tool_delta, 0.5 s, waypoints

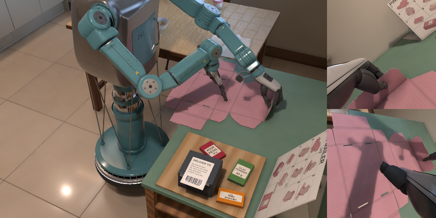R 148 930 1154, -53 84 -5, 84 54 7, 43, tips 56 91 68, 26 143 96, 4 155 100. L 418 934 1072, 13 98 -16, -87 19 45, 0, tips 16 -43 124, 22 -55 126, 5 -55 125. Base. Camera 1780, -2 66 75, 100 2 0

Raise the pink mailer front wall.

R500501505505500500499t500500500m500500499 L501495499500500500502t500503501i500497500m500497500 B500500500
